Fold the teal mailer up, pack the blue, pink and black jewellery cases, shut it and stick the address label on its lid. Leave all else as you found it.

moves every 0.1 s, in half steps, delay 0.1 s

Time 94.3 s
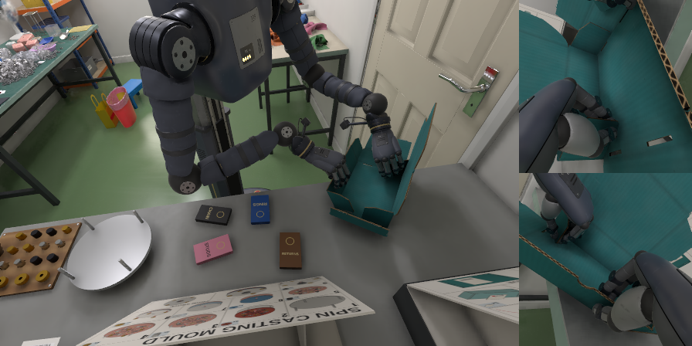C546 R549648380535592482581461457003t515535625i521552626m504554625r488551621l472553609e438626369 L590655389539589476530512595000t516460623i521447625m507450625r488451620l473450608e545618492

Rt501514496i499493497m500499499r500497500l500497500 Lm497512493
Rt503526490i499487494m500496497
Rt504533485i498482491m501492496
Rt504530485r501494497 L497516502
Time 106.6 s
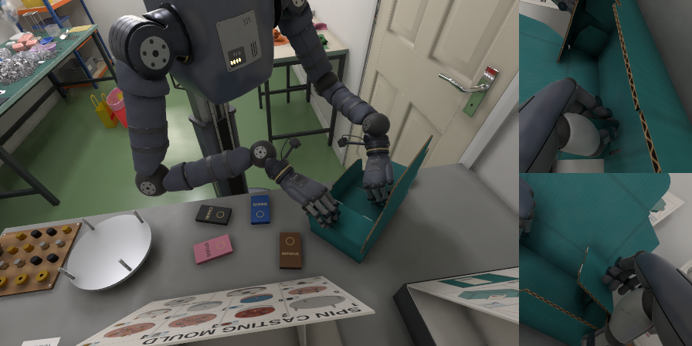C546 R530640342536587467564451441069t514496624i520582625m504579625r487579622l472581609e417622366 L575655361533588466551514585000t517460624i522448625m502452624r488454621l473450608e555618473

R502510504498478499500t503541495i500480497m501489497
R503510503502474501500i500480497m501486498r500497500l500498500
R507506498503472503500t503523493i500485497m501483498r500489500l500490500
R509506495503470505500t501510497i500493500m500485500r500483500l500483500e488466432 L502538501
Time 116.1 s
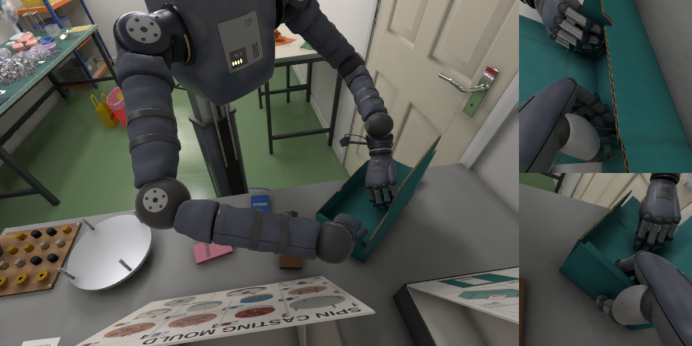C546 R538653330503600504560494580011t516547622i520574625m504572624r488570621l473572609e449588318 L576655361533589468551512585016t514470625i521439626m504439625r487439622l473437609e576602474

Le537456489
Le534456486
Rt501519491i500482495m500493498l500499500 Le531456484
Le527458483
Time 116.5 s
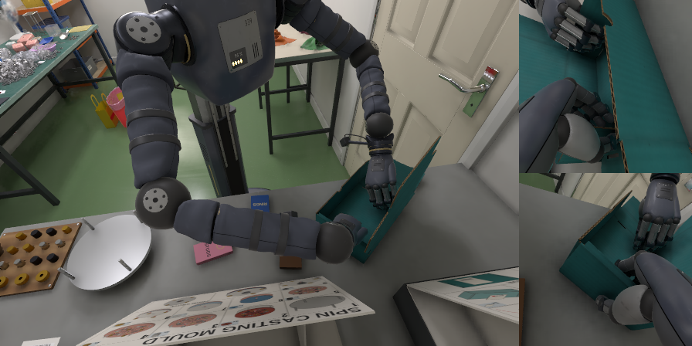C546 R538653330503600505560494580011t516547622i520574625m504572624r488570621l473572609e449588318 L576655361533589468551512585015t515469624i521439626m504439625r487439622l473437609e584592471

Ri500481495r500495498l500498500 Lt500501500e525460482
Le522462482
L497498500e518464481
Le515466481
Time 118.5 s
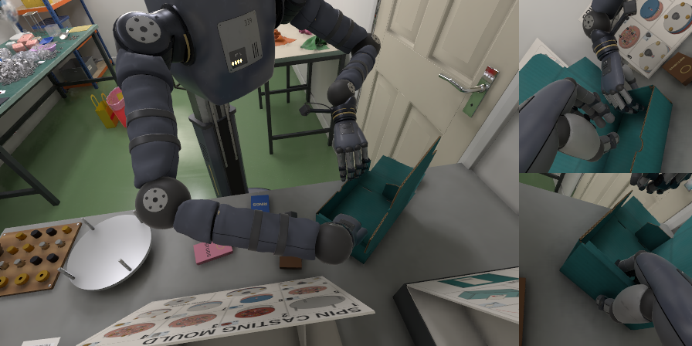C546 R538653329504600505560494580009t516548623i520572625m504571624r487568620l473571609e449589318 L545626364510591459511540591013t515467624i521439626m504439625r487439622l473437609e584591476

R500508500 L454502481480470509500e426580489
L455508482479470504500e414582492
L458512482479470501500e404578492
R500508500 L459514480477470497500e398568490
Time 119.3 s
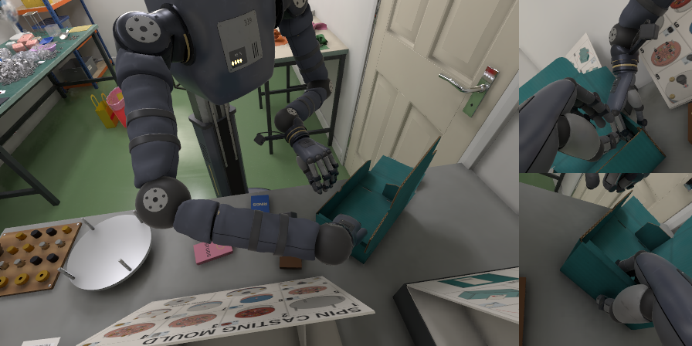C546 R538654329504600505560494580008t516548622i520572625m504570624r487568620l473571609e449589319 L527629355529575441471566569014t515467624i521439626m504439625r487439622l473437609e545622471

R500510500 L483546476485478493500
L503560477493488497500
L510546485
R502510501 L507518495
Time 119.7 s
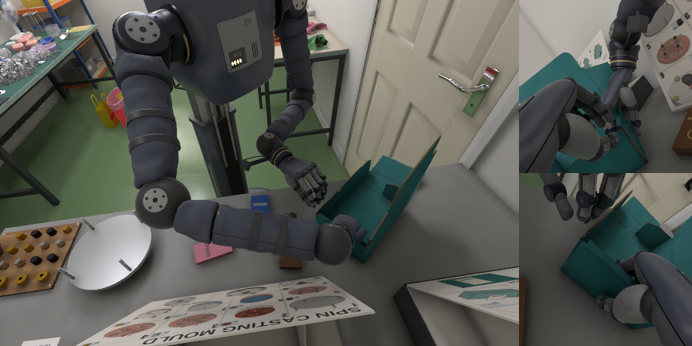C546 R537654329504600505560494580007t515549622i520571625m504570624r487567620l473571609e449589319 L523639350542566438463575555014t515467624i521439626m504439625r487439622l473437609e532626466

hold
hold
hold
hold
L500500500
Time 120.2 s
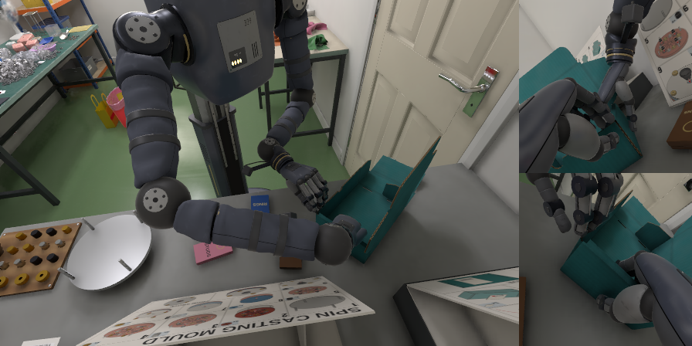C546 R538654329504600505560494580007t515548622i520571625m504570623r487567620l473571609e449589319 L524641350542566438463575555014t515467624i521439626m504439625r487439622l473437609e532626466

hold
L500500500
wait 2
L513500500500504500500
L526500500500508500500
L530500501500508500500
L528500500500506500500
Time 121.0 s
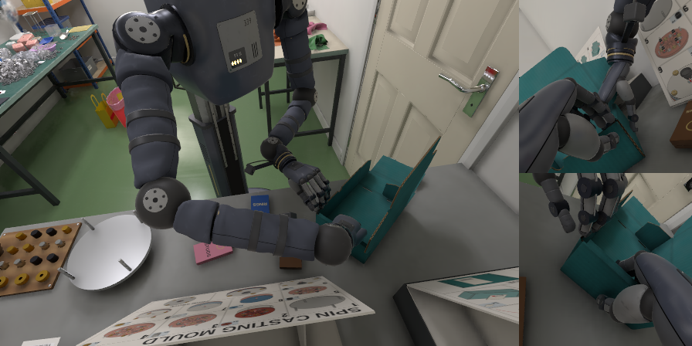C546 R538654329504600505560494580007t515549622i520571625m504569623r487567620l473571609e449589319 L526641350540566437465575556014t515467624i521439626m504439625r487439622l473437609e535625467

Rt501519491i500483495m501495499l500499500 L522500495500504500500
L516500487
L514502486
L513500487
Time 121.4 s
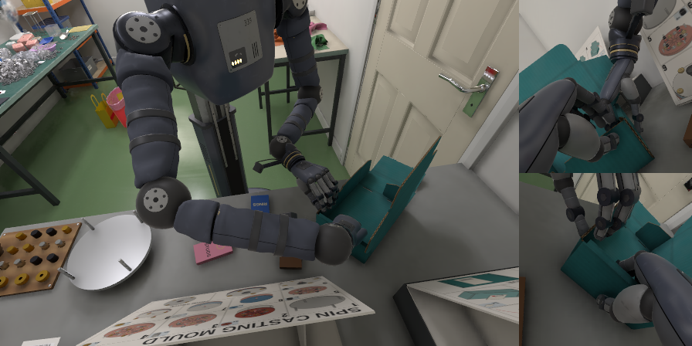C546 R538654329504600505560494580006t515549622i521570625m505569624r488567620l473571609e449589319 L530640349538566436467575558015t515469625i521439626m504439625r487439622l473437609e539624468

L503492500t500496500
L491480508
L486470499503500503500t500494499e498500490
L487464482511500506500t500496499
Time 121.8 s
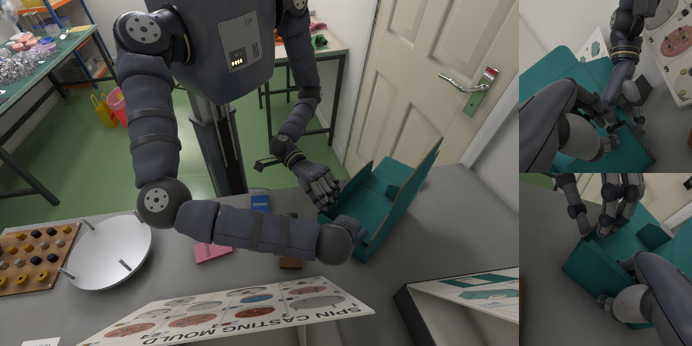C546 R538654329504600505560494580006t515549622i520570624m505569624r487567620l473571609e449589319 L530638349538567436467575558015t515469625i521439626m504439625r487439622l473437609e539624468

L494464469512500507500t500499500
L502474466511500506500t500501500
L510492472
L516510480502500501500
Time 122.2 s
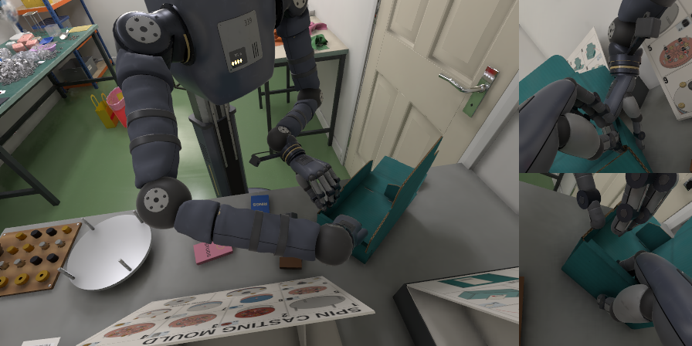C546 R538654329504600505560494580005t515549622i521570624m505569624r488567620l473571609e449589319 L529631344535573441463568563012t515466624i521439626m504439625r487439622l473437609e538624461

L510518490t500501500
L504522498
L500520503
L500518503
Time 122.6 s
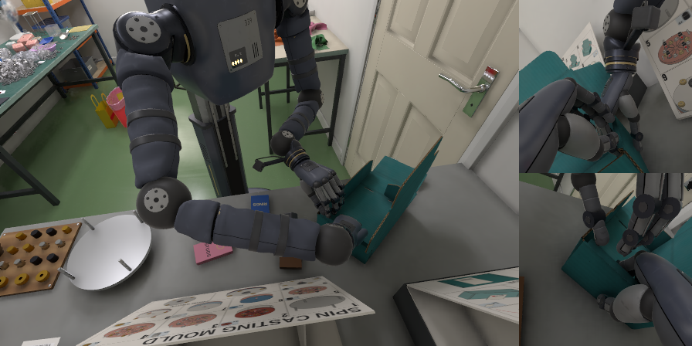C546 R538654329504600505560494580005t515550622i521570624m505569624r488567620l473571609e449589319 L531635341534574442463568564013t515467624i521439626m504439625r487439622l473437609e538624459

Rt502518491i500482494m500495498r500497499l500499500 L502520504
L502524504
L503526505t500508502
L505528504t500512504
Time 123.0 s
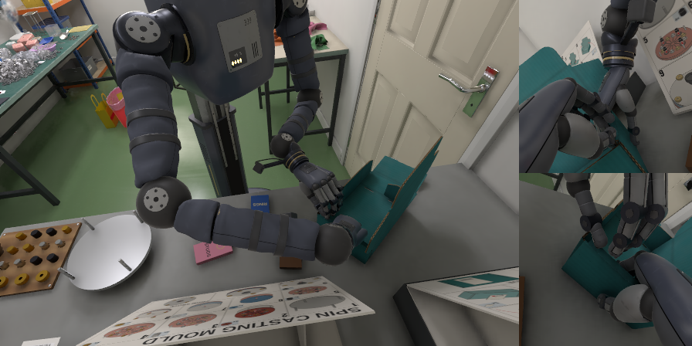C546 R538654329504600504560494580004t515550622i521569624m505568623r487566619l473570609e449589319 L530637342534573441463568563005t515459622i521439626m504439625r487439622l473437609e537624460

L506532502t499516505
L506534502t498521506e507500503
L509538502t498526507
L509540502t497531508
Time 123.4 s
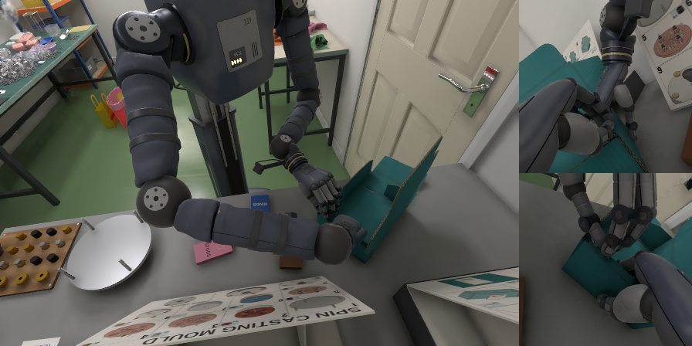C546 R538654329504600504560494580004t515550622i521569624m505568623r487566619l473570609e449589319 L530639343534573440463569563000t517451619i521439626m504439625r487439622l473437609e538624461

L509540502t497536508
Lt497541509
Lt496546508
Lt496550508
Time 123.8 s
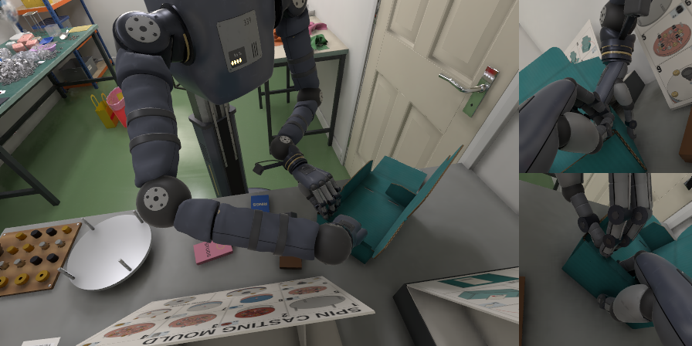C546 R538654329504600504560494580004t515550622i521569624m505568623r487566619l473570609e449589319 L530640344534572440463569562000t517448618i521438626m504439625r487439622l473437609e538624462

Rt503517492i500484495l499499500 Lt496553507
Rt503515494i500485496m500497499r501498500 L508540499
Rt503513494i500486496 L509546502t497552507
Ri500487496m500498499l500501500
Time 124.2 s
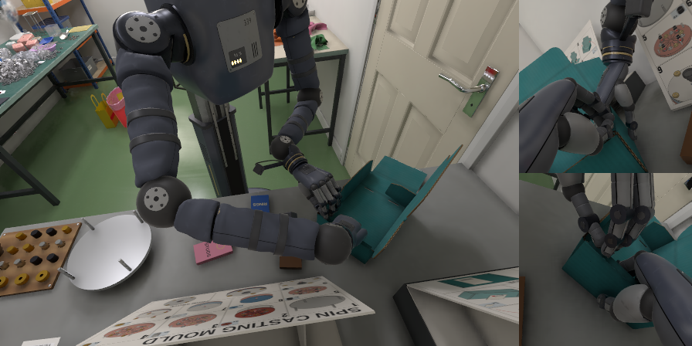C546 R538654329504600504560494580004t515550622i521569624m505568623r487566619l472569609e449589319 L530639344534572439463570562000t517450618i521439626m504439625r487439622l473437609e538625462

Rt502513494 Lt498552507
Rt502512495i500488497
Rm500498500
Rt502511495i500489497 Lt498552507
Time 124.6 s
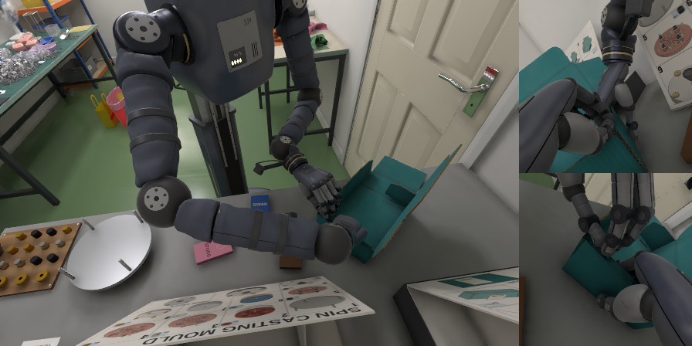C546 R538654329504600504560494580004t515549622i521569624m505568623r488566620l473570609e450589319 L530640344534572439464570562000t517450619i521439626m504439625r487439622l473437609e538625462

Rt502510496i500490498m500499500r500499500 L507548503
Rt502509496i500491498 L507552503
Lt498553507
Rl500499500
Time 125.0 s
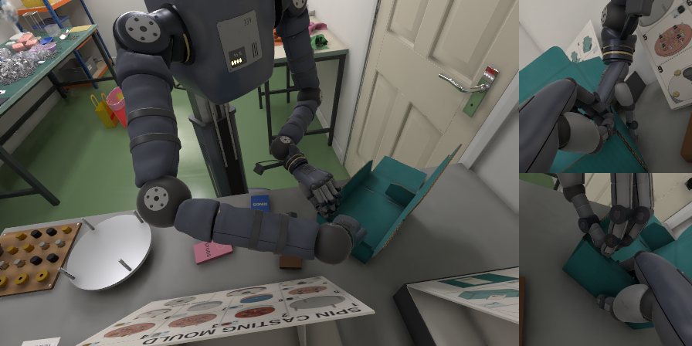C546 R538654330504600504560494580005t515549623i521569625m504568624r488566620l473570609e449589319 L530640344534571439463570561000t518449618i521438626m504439625r487439622l473437609e538625462

Rt502509497 L507550501t498554507
Ri500492498
Rt502508497 Lt499554506
Rt502507497i500493498m499500500r499500500
Ri500494498
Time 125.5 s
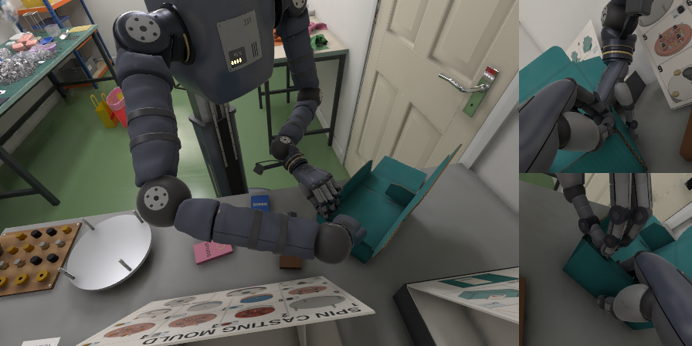C546 R538654330504600504560494580005t515549623i520569625m504568624r488566620l473569609e449589319 L530640344534571439463570561000t518448618i521438626m504439625r487439622l473437609e538625463

Rt502506498i500495499
Rm501500500r500501501
hold
Rt502505498i501495499m500502501
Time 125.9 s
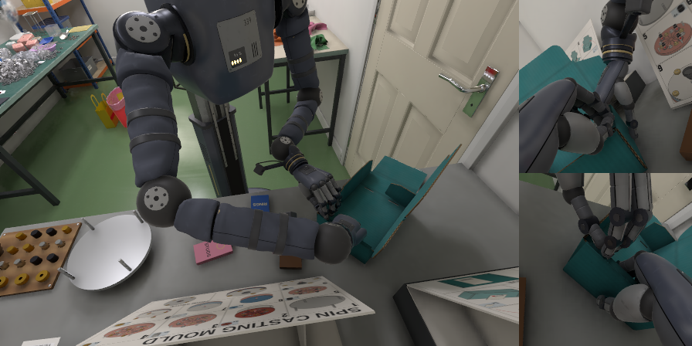C546 R538654330504600504560494580006t515548623i520569625m504569624r487566621l473569609e449589319 L530640344534571439463570561000t519448617i521438626m504439625r487439622l473437609e538625463

hold
hold
Rt502508497i500494499m500499500r500499500 L507530495
Rt503517493i500489497m500497499r501498500 L508514491
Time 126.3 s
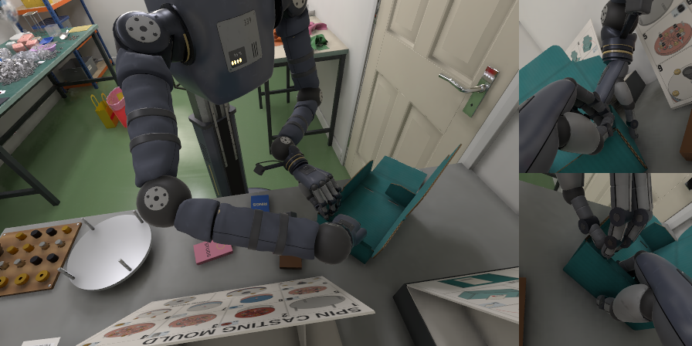C546 R538654330504600504560494580007t515548623i521569625m504570625r487567621l473569609e449589319 L530640344534572439463570562000t519448617i521438626m504439625r487439622l473437609e538625463

Rt504521490i500487496m500495498 L507502488
L506496489506502499500
Rt503519491i499486496l500499500 L503490493
L501482496t499536502e506496489
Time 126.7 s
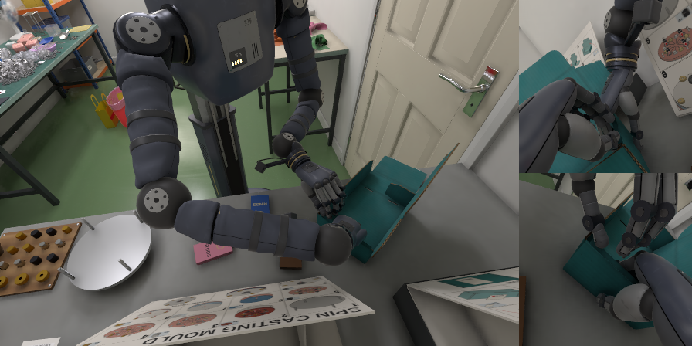C546 R538655329504600505560494580004t516550623i521570624m504568624r488566621l473569609e449589319 L532635341534573440464569563015t518469624i521439626m504439625r487439622l473437609e539624460

L493476505t498529500e505496494
R498504499 L489472520504500501500t497520500
R493504499 L497472552513506506500t497500500
R484502497 L507474583522512510500t498476500
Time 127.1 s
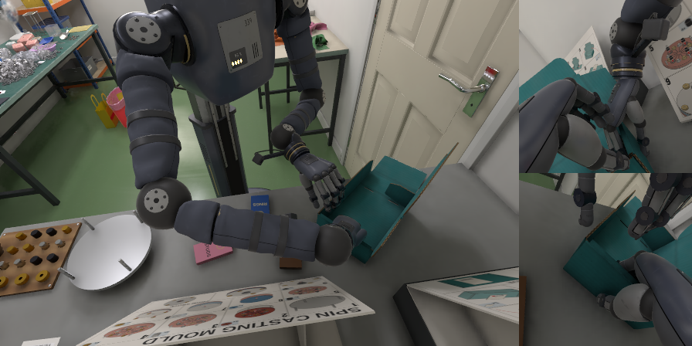C546 R537655329504600505560494580004t516550623i520570624m504568624r488566621l473568609e449589319 L530629344533575443464566566045t516499626i521439626m504439625r487439622l473437609e540624460

R480502496 L511478598527516514500t500471499e560478566
R481502498 L509480594527516514500t500477498e562472557
R481500495 L504488555517510508500e538480533
R481500495 L502498517
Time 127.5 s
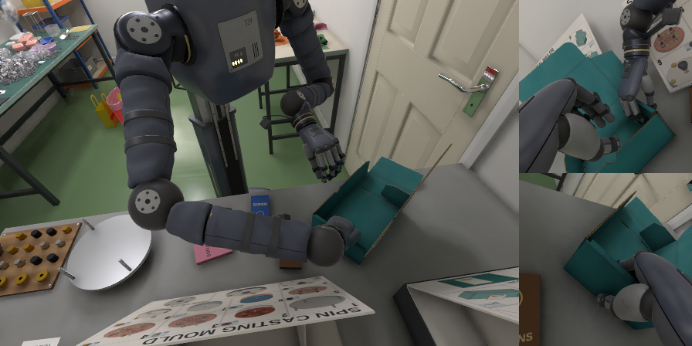C546 R533655329504600505560494580004t516550623i520570625m504568624r488566621l473568609e446589318 L532625365519587455466549580016t515470625i521439626m504439625r487439622l473437609e551620473

R481500495
R483498496t503517492r500498499l500501500 L498500499
R490498500
hold
